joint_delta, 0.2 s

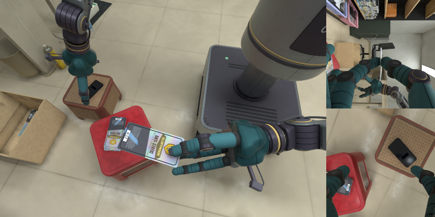R joints 110 84 60 87 58 -44 -28, 268 -868 422, 12 -27 -96, -91 -42 1, 162, tips 0 -97 231, 37 164 207, 0 94 235, -37 164 207. L joints 31 109 29 95 93 39 -34, 547 -363 637, 35 -94 -2, 0 -2 100, 0, tips 0 14 232, 37 -125 232, 0 -10 234, -37 -125 232. Torso joints 14. Camera 649 -379 1091, -44 -11 -89, -21 98 -1

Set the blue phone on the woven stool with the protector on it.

R494526510465472473576501t500500501i500500500m500500500r500500500 L500500500499499501501500t500490496i500500500m500515493r500500500
